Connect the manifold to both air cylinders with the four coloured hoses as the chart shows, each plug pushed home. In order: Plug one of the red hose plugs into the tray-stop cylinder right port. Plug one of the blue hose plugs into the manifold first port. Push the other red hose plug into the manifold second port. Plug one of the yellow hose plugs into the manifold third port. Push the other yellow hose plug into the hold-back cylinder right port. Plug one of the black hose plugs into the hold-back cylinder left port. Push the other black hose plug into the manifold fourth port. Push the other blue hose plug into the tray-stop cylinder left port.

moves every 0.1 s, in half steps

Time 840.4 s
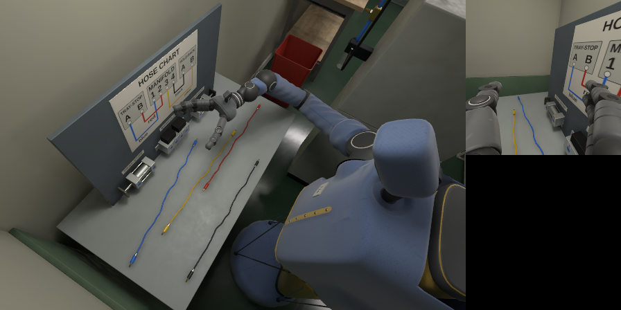C560 R490673375425508435435499576152t500408677i515590678m485590678e630730475

R501498497
B498503501
B491510504
B482520509
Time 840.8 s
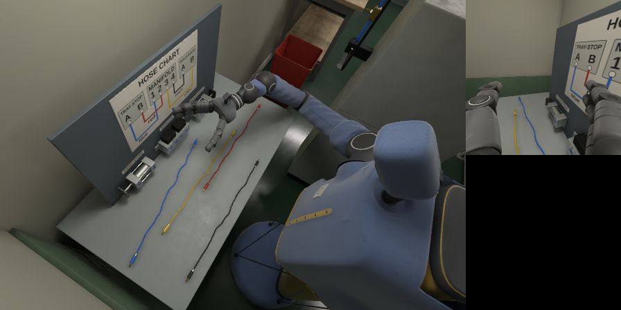C560 R490674371425507434434499575152t500408677i515590678m485590678e630730473

B474529513
B467537516
B462543518
R496510533 B499501501
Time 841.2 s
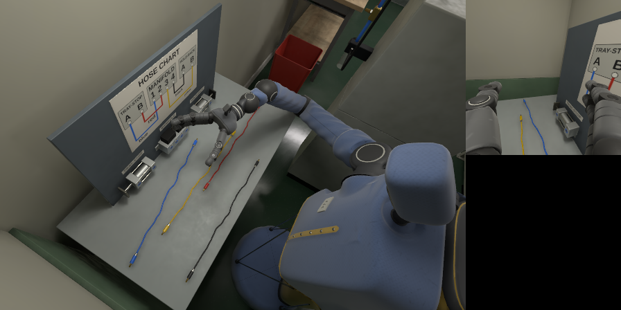C560 R490673361426508433433499574152t500408677i515590678m485590678e628730464

hold
hold
hold
hold
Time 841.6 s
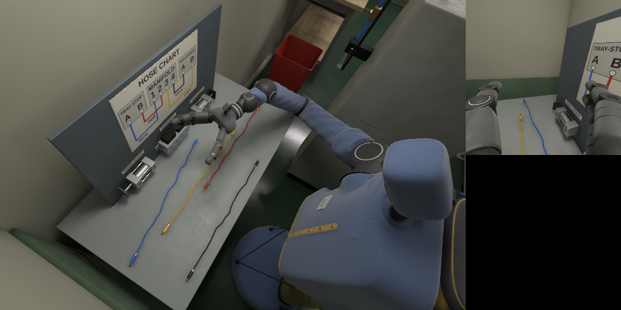C560 R490673360426508433433499574152t500408677i515590678m485590678e628730464

hold
hold
hold
hold
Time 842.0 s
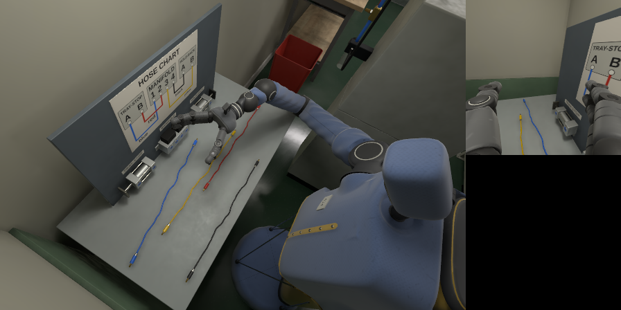C560 R490673361426508433433499574152t500408677i515590678m485590678e628730464

hold
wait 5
R501496497
R501490497e507494500
R501482497e509486500
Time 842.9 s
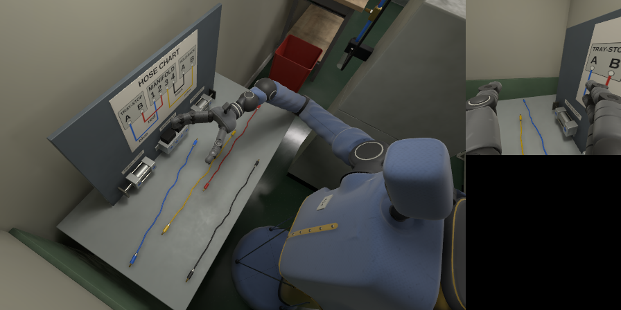C560 R490672361426508433433499574152t500408677i515590678m485590678e628730464

R500472496e509476500
R501464495e509468500
R502458496e507460500
R501450497e504454502
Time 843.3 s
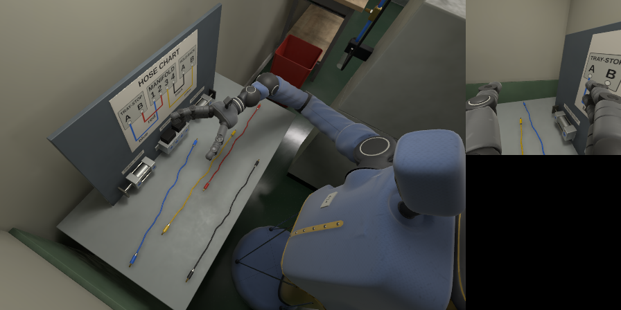C560 R490664361426508433433499574152t500408677i515590678m485590678e628723464

R501444497e502452503
R501448497e504456502
R501452497e505458501
R500460496e509462500
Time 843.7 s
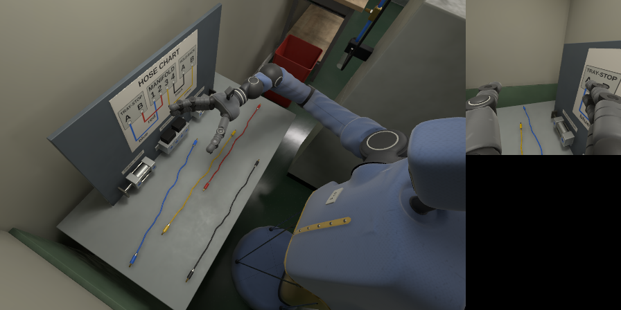C560 R490654361426508433433499574152t500408677i515590678m485590678e627713465

R500458496e509460500
R501456497e509460500
R501454497e507460500
R502456496e507460500
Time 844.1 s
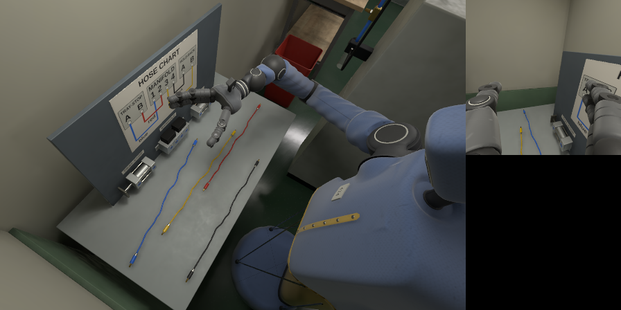C560 R490645361426508433433499574152t500408677i515590678m485590678e627704464

R501458495e507462500
R500460496e509462500
R501454497e509458500
R501452497e509456500
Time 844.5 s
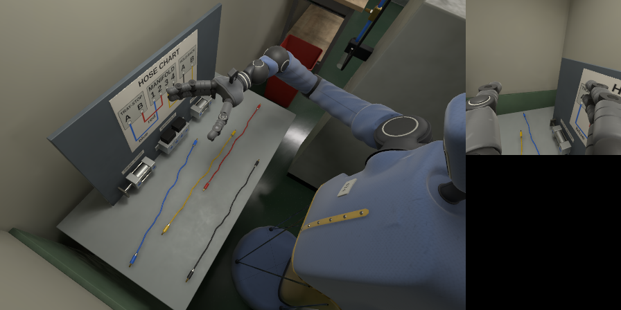C560 R490636361426508433433499574152t500408677i515590678m485590678e627695464

R501452495e507456500
R500456496e509458500
R501454497e509456500
R501452497e510456501
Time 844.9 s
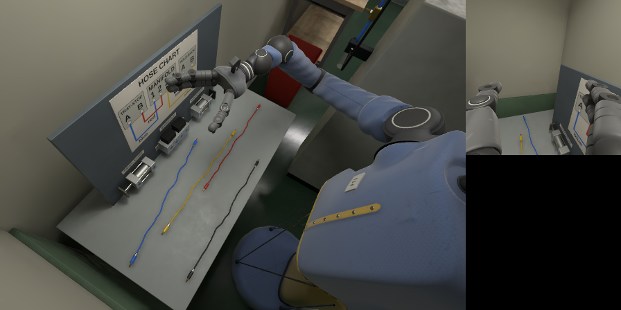C560 R490626361426508433433499574152t500408677i515590678m485590678e627686464

R501454495e510458501
R501454495e507458500
R501454497e507458500
R501454497e507458500
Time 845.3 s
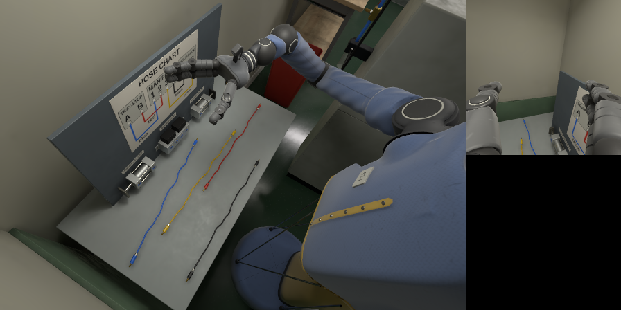C560 R490617361426508433433499574152t500408677i515590678m485590678e627676464

R501456497e510458501
R501458495e510460501
R501458495e509462500
R500460496e511464499
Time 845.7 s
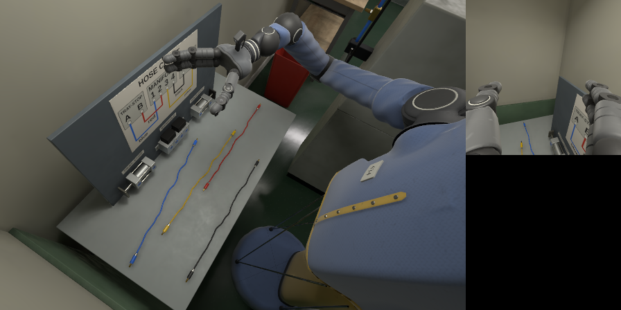C560 R490608361426508433433499574152t500408677i515590678m485590678e627667464

R501468497e515466498
R502478496e515476498
R501488495e512490500
hold
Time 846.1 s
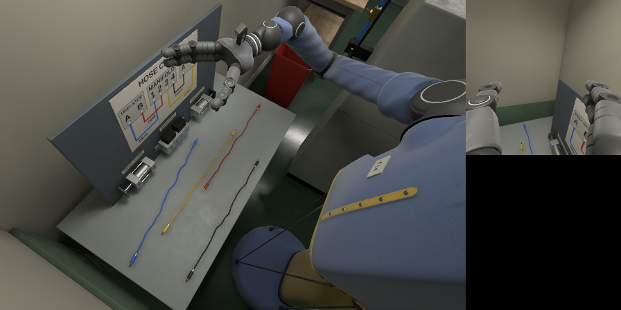C560 R490605361426508433433499574152t500408677i515590678m485590678e628662464

hold
R501496497
hold
hold
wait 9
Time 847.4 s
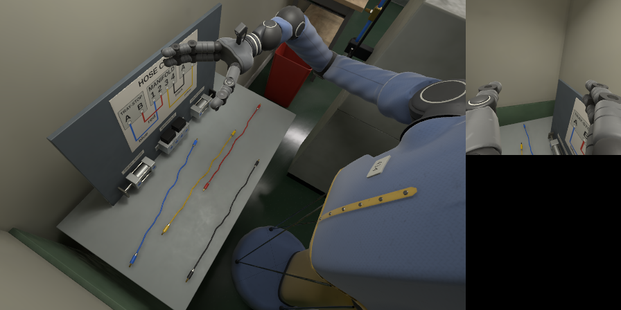C560 R490605361426508433433499574152t500408677i515590678m485590678e628662464

E492498
E470491
E438480
E404469
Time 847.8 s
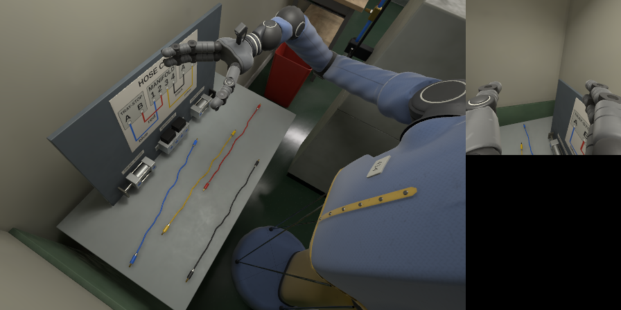C560 R490605361426508433433499574152t500408677i515590678m485590678e628662464

E377461
E364457
E365458
E381463
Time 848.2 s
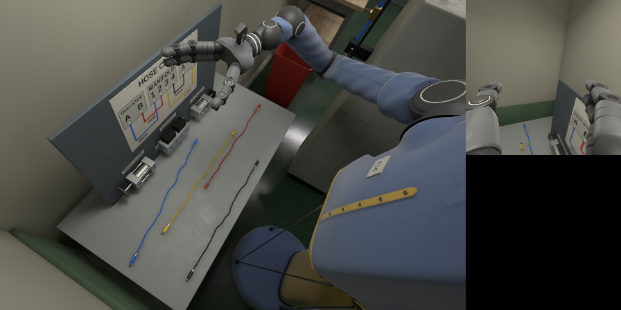C560 R490605361426508433433499574152t500408677i515590678m485590678e628662464

E410472
E446483
hold
hold
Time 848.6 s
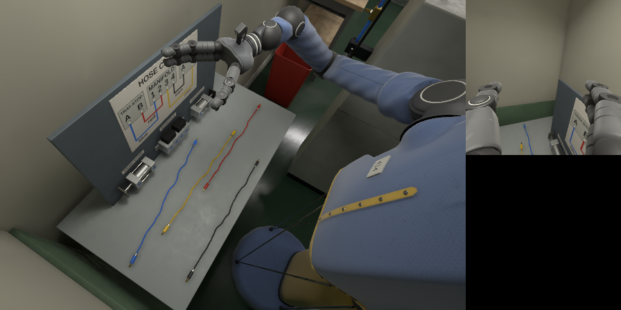C560 R490605361426508433433499574152t500408677i515590678m485590678e628662464

hold
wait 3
E502500
E512502
E530506
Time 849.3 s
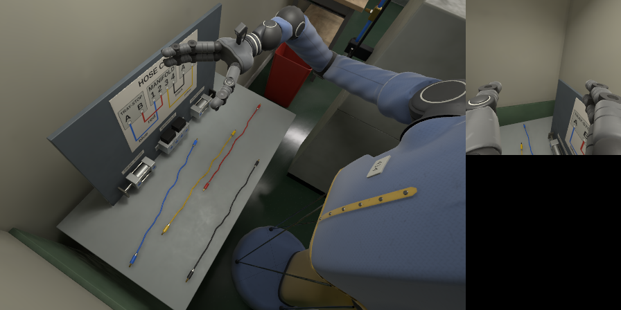C560 R490605361426508433433499574152t500408677i515590678m485590678e628662464

E555510
E581514
E606519
E628523
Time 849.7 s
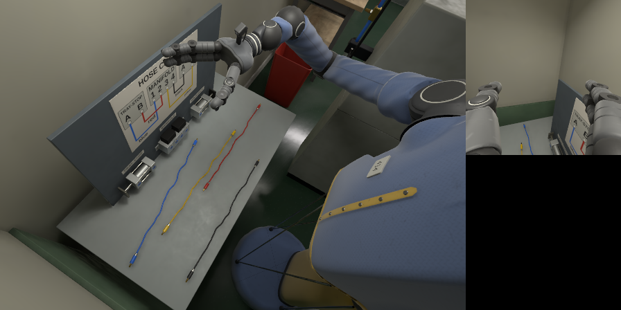C560 R490605361426508433433499574152t500408677i515590678m485590678e628662464

E647526
E662529
E673530
E678532
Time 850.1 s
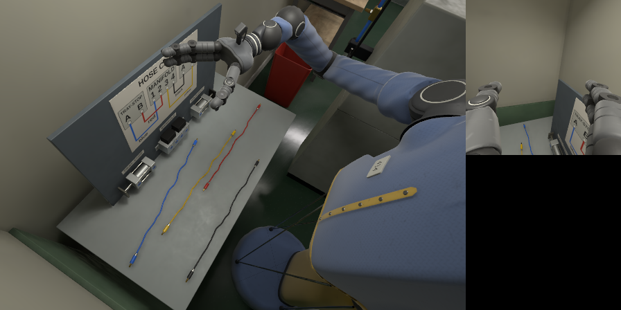C560 R490605361426508433433499574152t500408677i515590678m485590678e628662464

E681532
E679532
E672530
E659528
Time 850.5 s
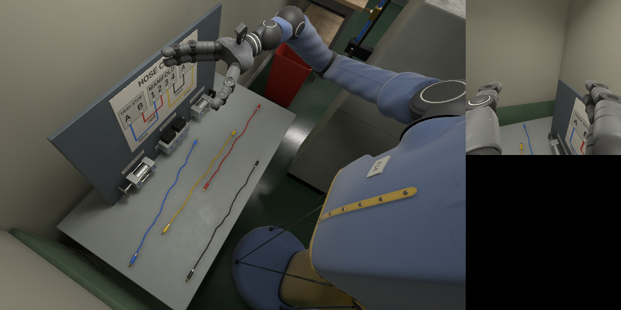C560 R490605361426508433433499574152t500408677i515590678m485590678e628662464

E643525
E623522
E599518
E573513
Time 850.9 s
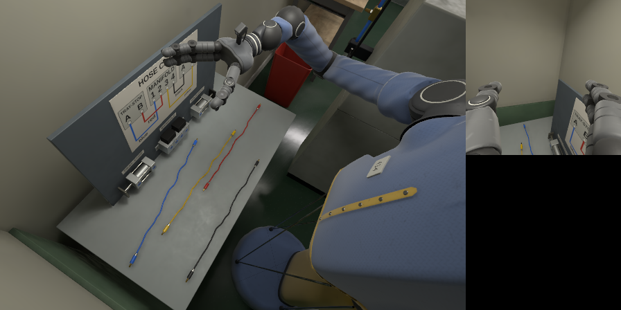C560 R490605361426508433433499574152t500408677i515590678m485590678e628662464

E545508
hold
hold
hold
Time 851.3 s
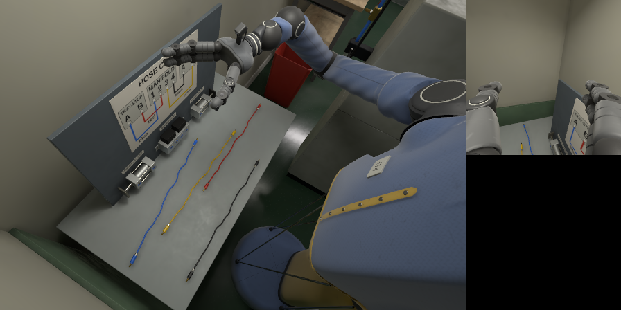C560 R490605361426508433433499574152t500408677i515590678m485590678e628662464

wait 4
E493500
E474500
E448500
E418499
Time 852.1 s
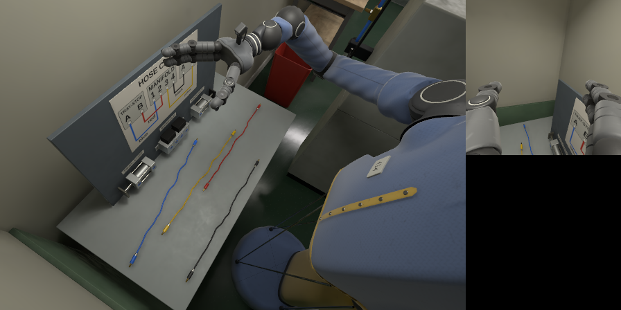C560 R490605361426508433433499574152t500408677i515590678m485590678e628662464

E390499
E366498
E348498
E336498
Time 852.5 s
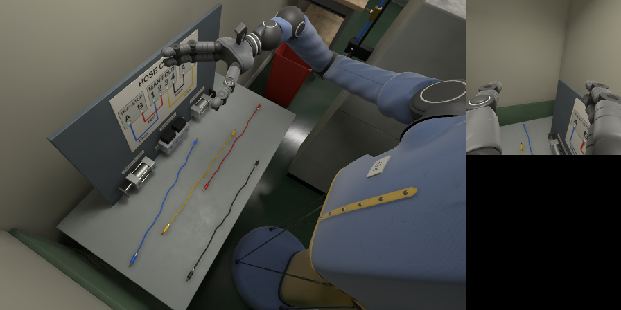C560 R490605361426508433433499574152t500408677i515590678m485590678e628662464

E330499
E330499
E338499
E352498
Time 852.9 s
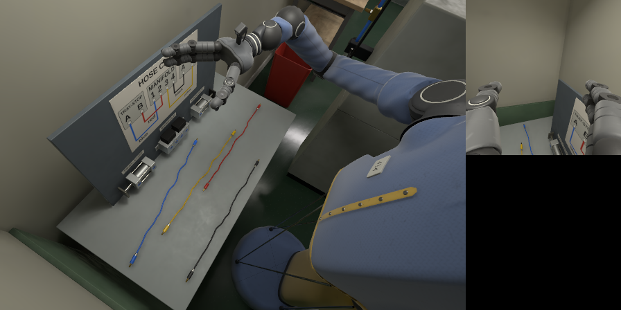C560 R490605361426508433433499574152t500408677i515590678m485590678e628662464

E372498
E397499
E426499
E456500
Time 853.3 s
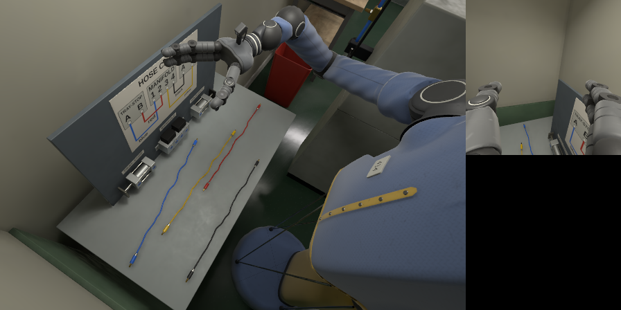C560 R490605361426508433433499574152t500408677i515590678m485590678e628662464

hold
hold
hold
hold
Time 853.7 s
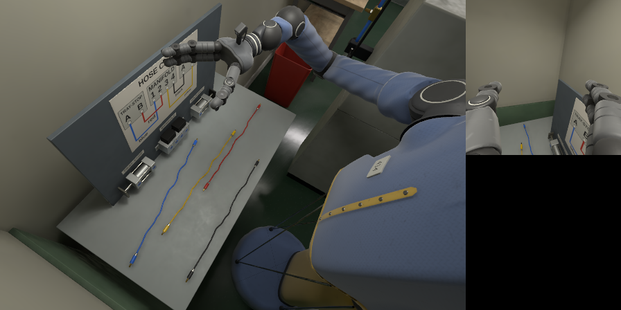C560 R490605361426508433433499574152t500408677i515590678m485590678e628662464

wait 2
B500501500
B501508500
B502522500
B502536500
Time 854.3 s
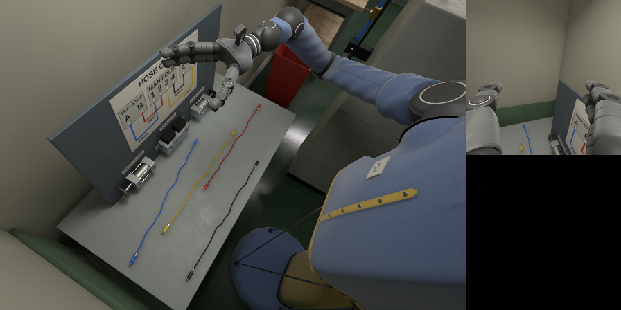C560 R489605359426507433433499574152t500408677i515590678m485590678e625662461

B503548499
B504555499
B504558500
B504555500
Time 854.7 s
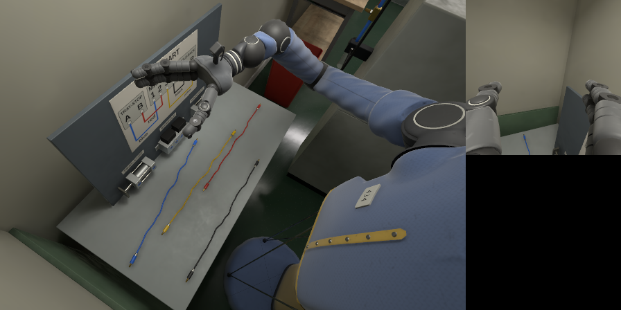C560 R475605338426508433433499574152t500408677i515590678m485590678e612662442

B504548500
B503536500
B501522500
hold
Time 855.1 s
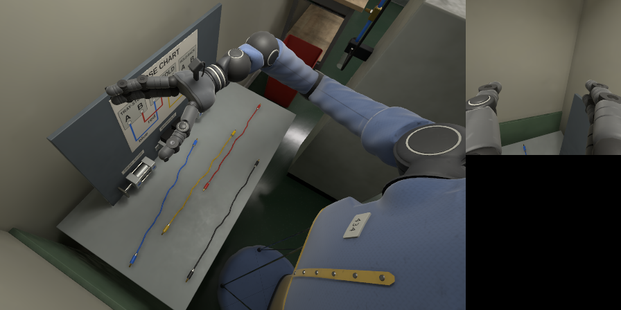C560 R466605326426508433433499574152t500408677i515590678m485590678e606662430

hold
hold
hold
hold
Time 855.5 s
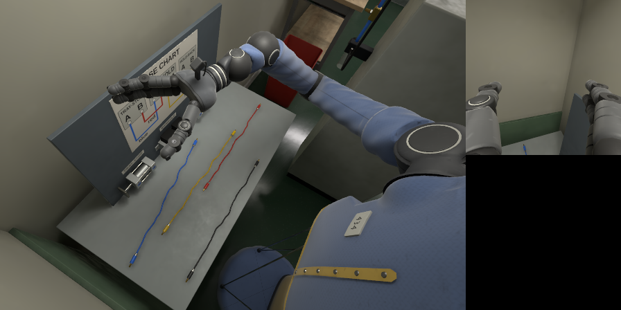C560 R467605327426507433433499574152t500408677i515590678m485590678e605662429

hold
hold
hold
hold
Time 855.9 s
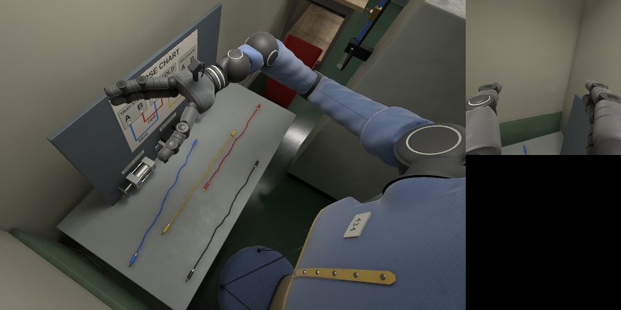C560 R467605326426508433433499574152t500408677i515590678m485590678e605662429

hold
R507518500508500506500t500503500i500497500m500497500
R516544505517500510500t500512500i500489500m500489500
R526572512536498515500i500488500m500488500
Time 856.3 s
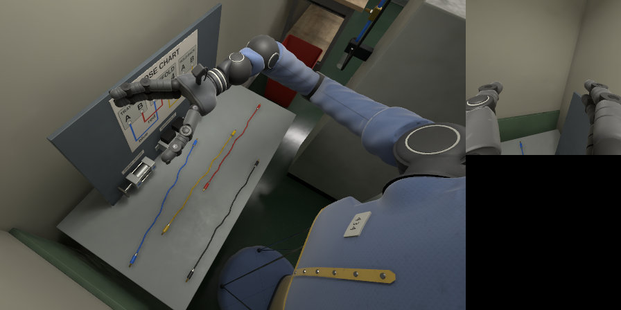C560 R468610327426509434433492574151t500413677i515586679m485586679e609663429

R532588517554496518500t500510499i500489499m500489499
R534592518568494516500t500508499i500490499m500490499
R531586516572494511500t500507500i500489500m500489500
R526578512573490509500t500506500i500488500m500488500
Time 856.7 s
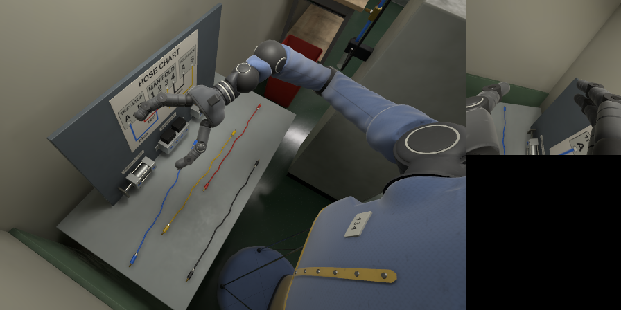C560 R475629332426529439434453558123t500425676i515571678m485571678e619656433

R522570511575486506500t500506500i500488500m500488500
R523566510575484503500t500507500i500488500m500488500
R523564510574482501500t500508500i500488500m500488500
R523562510574478498500t500508500i500488500m500488500
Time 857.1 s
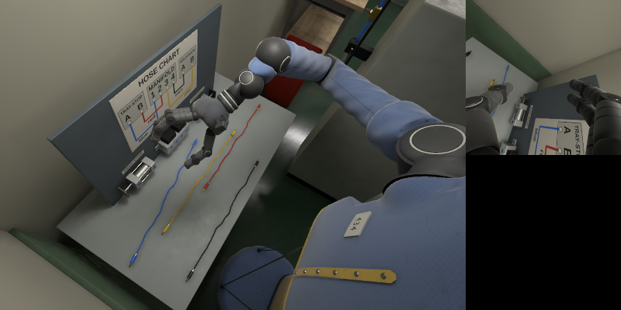C560 R480645335430554453433428517101t500433677i515557678m485557678e613646437

R521560508571474495500t500509500i500488497m500488497
R521560506570470493500t500509500i500488492m500488492
R521558506569470491500t500510500i500487486m500487486
R516550505559472491500t500510500i500488485m500488485e422450501
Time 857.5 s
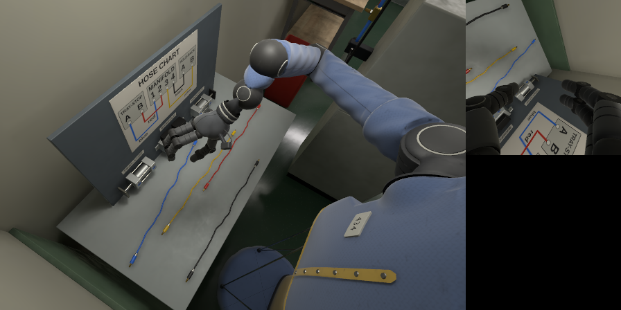C560 R485659339439575473433434466074t500444677i515540670m485540670e596638438

R513542502547474490500t500510497i500489490m500489490e443428510
R516536502542476491500t500512490i500490495m500490495e455408514
R516538502542474491500t500512486i500491499m500491499e454400511
R516544502543470490500t500512485i500494499m500494499e449400504
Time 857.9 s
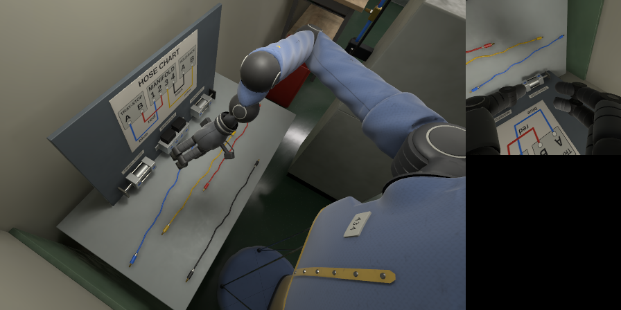C560 R488669341447584488440453435046t500459668i515527660m485527660e584621440

R516548505544464488500t500510491i500495500m500495500e447402498
R520556507548458486500t500508496i500496500m500496500e440410490
R523564510549452484500t500506499e438414483
R524570511548446483500t500505500e444422481
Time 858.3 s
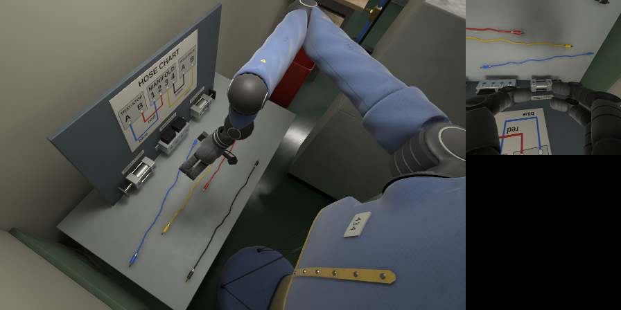C560 R492681343456590503462485409029t500470659i515522660m485522660e570601438

R526576512545442484500t500507500
R528578513538438483500t500504499i500498499m500498499e474440488
R530584517530436480500t500508496i500494497m500494497e494450498
R529582522522432474500t500501499i500498499m500498499e517492510
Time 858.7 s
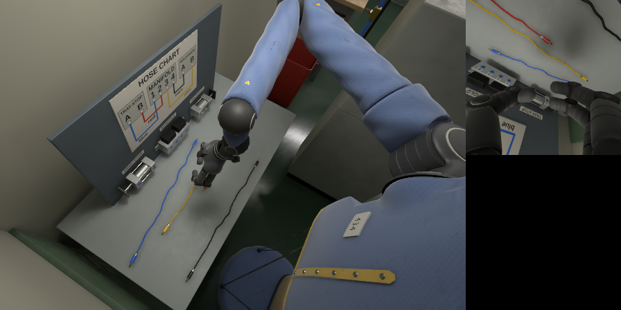C560 R497699347464593512506515401020t500477658i515520659m485520659e562590435

R528586519516434469500t500506498i500496499m500496499
R528588519510434467500t500499502i500503502m500503502
R527584518505436466500
R524580515500444470500
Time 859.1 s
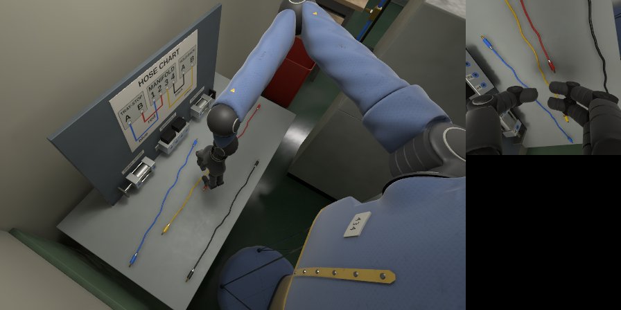C560 R504718352483598507556515418018t500479658i515519660m485519660e565599436

R519572512498454476500e509536502
R514566508498462483500e504528501
R509560504497466488500
R508560503497470490500
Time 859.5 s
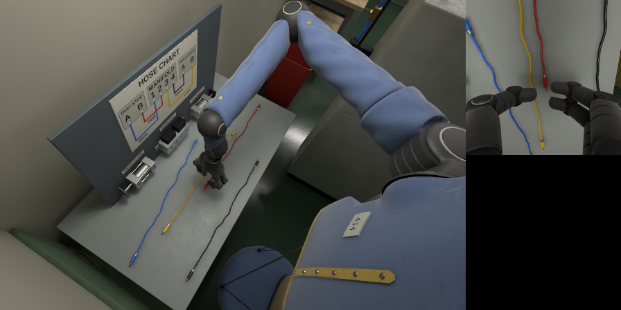C560 R507734355497600502579503439020t500478658i515520660m485520660e565606435

R506560502498474493500
R503554500500482497500
R501542498500490500500
R500522497
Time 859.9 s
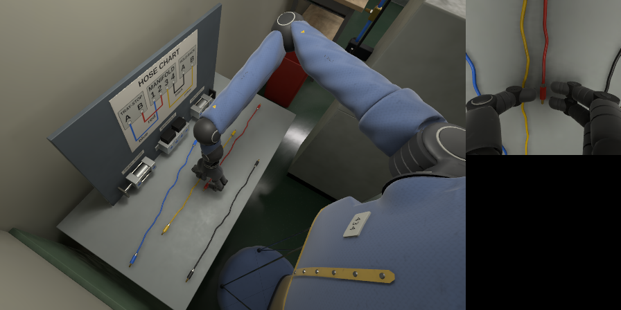C560 R508746355501600500587500451020t500478658i515520660m485521660e564614434

hold
R501496498
hold
hold
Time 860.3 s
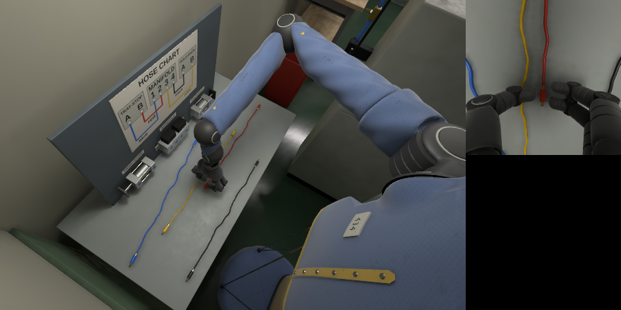C560 R508747355500600500587500451020t500478658i515520660m485521660e564614434

hold
R501496496
R500494493
hold
hold
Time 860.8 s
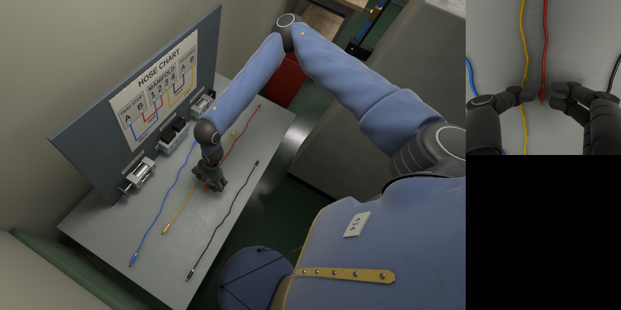C560 R508746355500600500587500451020t500478658i515520660m485521660e564614434

R501498498
R501500498
R500504497
R501508496500498500500
R501508496
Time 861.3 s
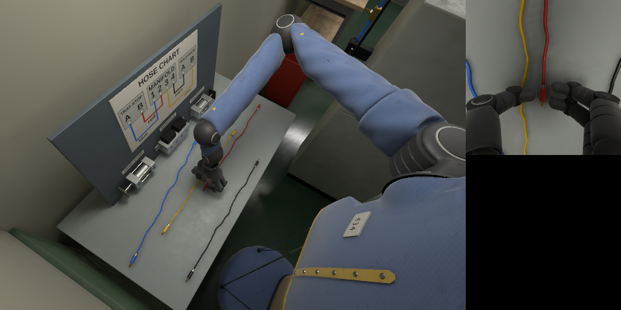C560 R508748355500600500587500451020t500478658i515520660m485521660e564615434

R501508496500498500500
R501508496
R500508497
R500506497
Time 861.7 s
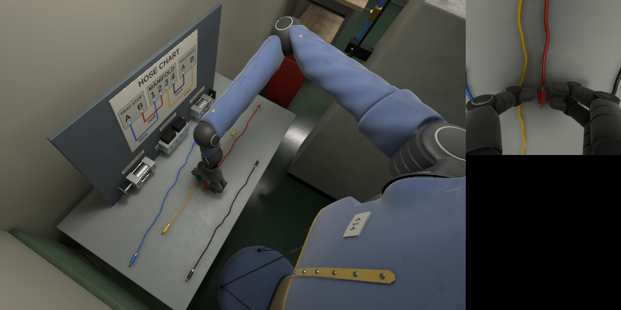C560 R508750354500600500588500452020t500478658i515520660m485521660e564616433

R501506498e502498501
R502508497e502500501
R500508497
R501508496
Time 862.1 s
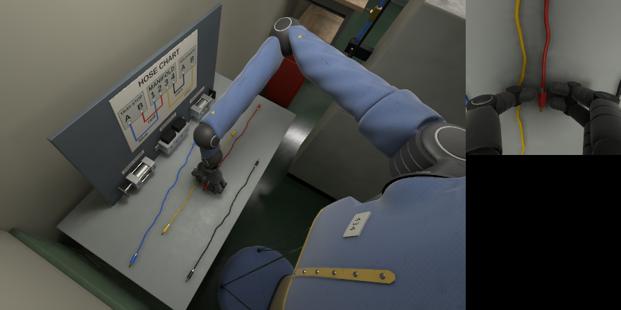C560 R508752354500600500588500452020t500478658i515520660m485521660e563617433

R501498498
hold
R500498497
Rt500499501
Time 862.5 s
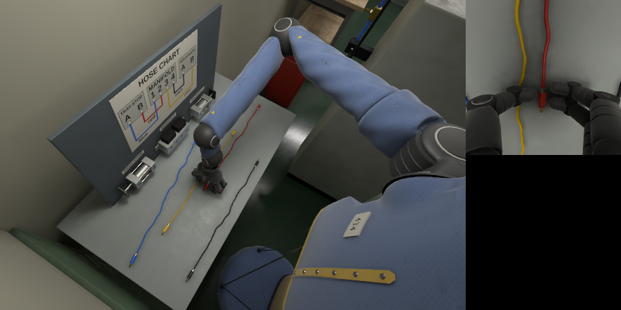C560 R508752354500600500588500452020t500478658i515520660m485521660e563617433

Ri500501500
hold
hold
hold
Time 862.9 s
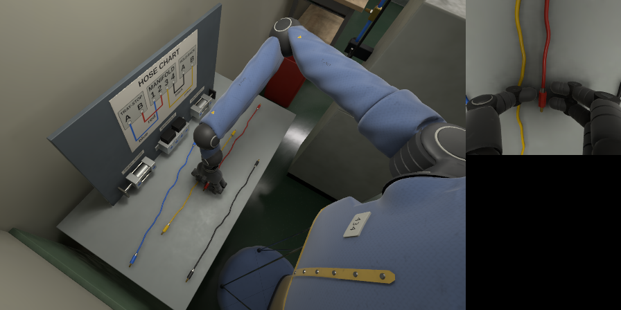C560 R508752354500600500588500452021t500478659i515521660m485521660e563617433

hold
R501500498500498500500
Rt500504500i500496500m500496500
R501500498t500505500i500495500m500495500
